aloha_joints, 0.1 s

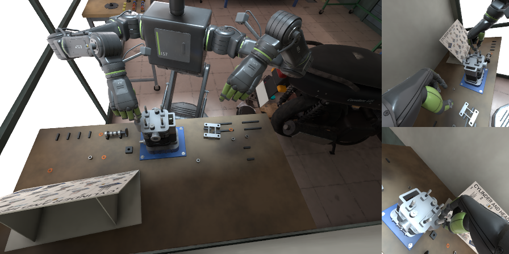R joints 98 25 -72 96 77 -80 36, 509 -8 1013, 1 -1 -100, 82 58 0, 0, tips 7 40 124, 24 52 125, 6 45 70, -10 42 62, -21 40 56. L joints 96 71 -52 109 105 -91 29, 403 273 1090, -8 -24 -97, -94 34 -1, 17, tips 15 -24 125, 15 -69 125, 6 -43 75, -10 -40 66, -21 -39 60. Torso joints 297. Base. Camera 822 246 1498, -54 -10 -83, -24 97 3
[1.679, 1.232, -0.906, 1.898, 1.827, -1.580, 0.511, 0.18, 0.015, -0.024, 0.125, 0.015, -0.069, 0.125, 0.006, -0.043, 0.075, -0.010, -0.040, 0.066, -0.021, -0.039, 0.060, 1.714, 0.440, -1.258, 1.667, 1.352, -1.402, 0.620, 0.00, 0.007, 0.040, 0.124, 0.024, 0.052, 0.125, 0.006, 0.045, 0.070, -0.010, 0.042, 0.062, -0.021, 0.040, 0.056, 0.297, 0.000, 0.000, 0.000]

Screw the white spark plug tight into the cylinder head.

[1.679, 1.232, -0.906, 1.898, 1.827, -1.580, 0.511, 0.18, 0.014, -0.025, 0.124, 0.015, -0.069, 0.125, 0.006, -0.043, 0.075, -0.010, -0.040, 0.066, -0.022, -0.039, 0.059, 1.714, 0.440, -1.258, 1.667, 1.353, -1.402, 0.620, 0.00, 0.021, 0.049, 0.122, 0.019, 0.041, 0.121, 0.007, 0.045, 0.069, -0.010, 0.042, 0.062, -0.021, 0.040, 0.055, 0.297, 0.000, 0.000, 0.000]
